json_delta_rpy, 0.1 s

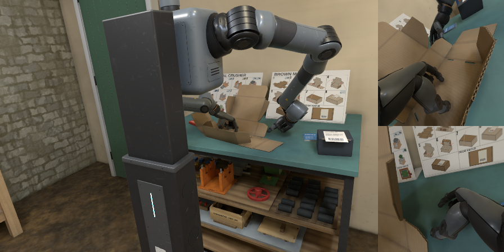R 591 -180 26, 3 75 -66, 95 -22 -20, 36, tips 16 11 124, 27 82 125, 6 44 75, -13 40 66. L 483 27 19, 0 0 -100, -70 72 -1, 33, tips 15 -13 123, 27 -80 125, 6 -44 73, -13 -40 65. Base. Camera -665 -506 482, 79 53 -30, 53 -84 -10

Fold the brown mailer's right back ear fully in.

{"right": {"position": {"x": -10.9, "y": 5.6, "z": 0.6}, "rotation": {"roll": 0.7, "pitch": 1.9, "yaw": -0.5}, "grip": 0.34, "index": {"index_x": -0.1, "index_y": -1.0, "index_z": 0.0}}, "left": {"grip": 0.35}}
